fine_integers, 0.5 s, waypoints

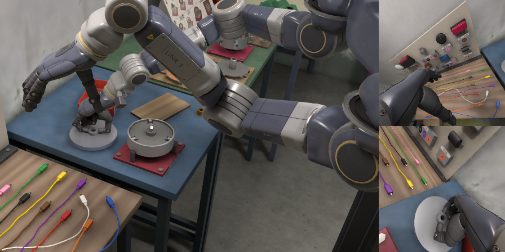R 637 -269 12, 0 0 -100, 99 12 0, 13, tips 17 26 107, 18 65 108, 6 44 65, -9 40 58, -21 40 53. L 590 66 337, 0 0 -100, -100 0 0, 96, tips 15 12 123, 21 -106 124, 4 -106 125, -13 -107 122, -28 -104 102. Base. Camera 351 742 803, 1 -81 -58, -99 -8 9
63717,-26890,1232,-20840,-23467,31,1320,1748,2614,10671,1755,6513,10777,621,4356,6533,-948,4020,5806,-2114,4002,5262,59044,6616,33675,22204,-22216,-62,9600,1506,1198,12309,2108,-10565,12424,400,-10619,12530,-1252,-10691,12154,-2813,-10437,10222,0,0,0

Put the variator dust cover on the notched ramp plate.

58577,-25780,10939,-20846,-23466,42,0,1655,2904,10461,1894,5709,10444,620,4403,6366,-959,4028,5778,-2133,4159,5099,58989,6627,33721,22206,-22218,-33,9600,1506,1198,12309,2108,-10565,12424,400,-10619,12530,-1252,-10691,12154,-2813,-10437,10222,-33,-50,-1
